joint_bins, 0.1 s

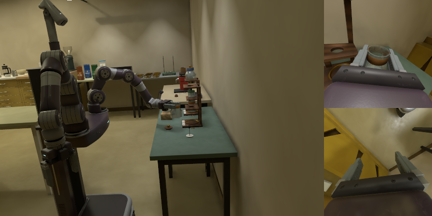R joints 77 15 18 108 0 39 -46, 139 -536 849, 0 1 -100, 52 85 1, 94. L joints 29 25 67 60 -65 -77 -154, 584 254 874, 84 -54 0, -54 -84 1, 55. Torso joints 571. Base. Camera 582 -1294 1303, -6 96 -27, 100 4 -8

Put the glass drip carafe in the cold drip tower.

128 128 128 128 128 128 128 255 136 135 129 124 130 126 124 133 128 128 128 128
